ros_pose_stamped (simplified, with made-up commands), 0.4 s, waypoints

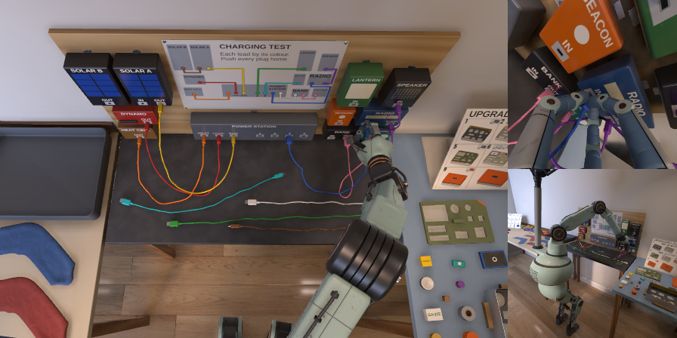R 694 -267 938, 90 5 -42, 26 -85 45, 3, tips 0 -15 146, 0 1 143, -10 7 145. Base. Camera 178 31 1877, 35 2 -94, 9 -100 1
pose: {position: {x: 0.6936, y: -0.2670, z: 0.9376}, orientation: {x: 0.809, y: 0.239, z: 0.522, w: 0.125}}
gripper: {position: 0.0026}
thumb: {thumb_x: 0.0000, thumb_y: -0.0145, thumb_z: 0.1456}
index: {index_x: 0.0005, index_y: 0.0010, index_z: 0.1428}
middle: {middle_x: -0.0097, middle_y: 0.0075, middle_z: 0.1453}
base: {forward: 0.0000, left: 0.0000, turn_left: 0.000}

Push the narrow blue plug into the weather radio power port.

pose: {position: {x: 0.7002, y: -0.2665, z: 0.9362}, orientation: {x: 0.809, y: 0.239, z: 0.522, w: 0.125}}
gripper: {position: 0.0056}
thumb: {thumb_x: 0.0000, thumb_y: 0.0024, thumb_z: 0.1367}
index: {index_x: -0.0154, index_y: -0.0089, index_z: 0.1298}
middle: {middle_x: 0.0110, middle_y: -0.0065, middle_z: 0.1303}
base: {forward: -0.0004, left: 0.0003, turn_left: 0.000}
